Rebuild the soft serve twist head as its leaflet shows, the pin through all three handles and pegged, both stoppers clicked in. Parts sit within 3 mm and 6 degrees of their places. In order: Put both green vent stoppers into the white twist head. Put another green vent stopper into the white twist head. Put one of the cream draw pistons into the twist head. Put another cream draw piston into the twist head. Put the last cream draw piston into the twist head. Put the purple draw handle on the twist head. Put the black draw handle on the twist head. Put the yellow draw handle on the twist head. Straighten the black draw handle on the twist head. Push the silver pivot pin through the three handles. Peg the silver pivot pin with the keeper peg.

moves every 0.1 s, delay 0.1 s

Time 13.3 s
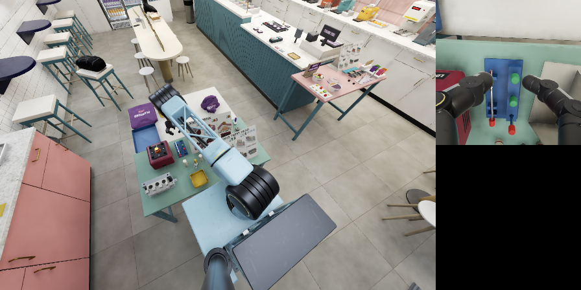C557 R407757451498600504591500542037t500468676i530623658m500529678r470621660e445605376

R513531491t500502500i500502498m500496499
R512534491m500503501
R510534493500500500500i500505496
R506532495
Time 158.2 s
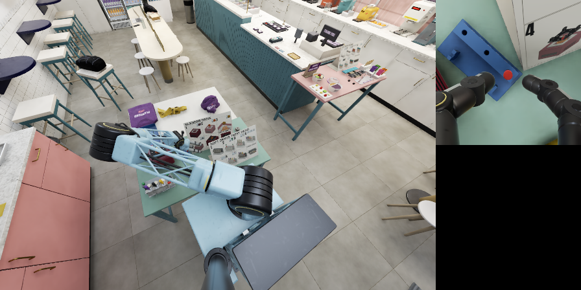C557 R434758412503594534600500492036t500470675i530624657m500529678r470624657e410602320

R501519501t500504501m500495500
R500526501t500507499i500498502m500489497r500498501
R499524502t500501500i500501500m500499500r500501499
R500521501t500503499m500497499r500501499
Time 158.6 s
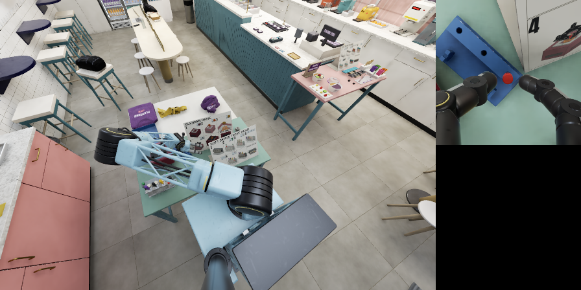C557 R434766413503594534600500492024t500474676i530624657m500521677r470623658e409610321

R500515500t500500501m500502501
R500508499
hold
hold
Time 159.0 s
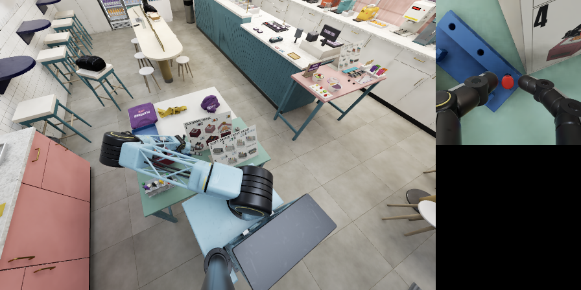C557 R434771413503594534600500492026t500474676i530623658m500523678r470624657e409615321

Rt500500499
hold
Rt500505499m500497500
Rm500494500
Rt500508500m500491500
Rt500504500m500496500
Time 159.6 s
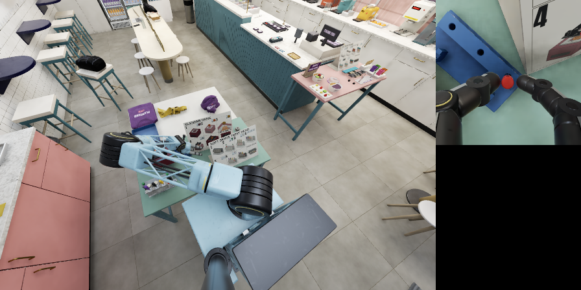C557 R434771413503594534600500492019t500478675i530623658m500520678r470624657e409615321

Rt500504500m500496500
Rt500504498i500501499m500492497r500499501
Rt500516493i500498502m500474488r500494505
Rt500526487i500494505m500460477r500493506
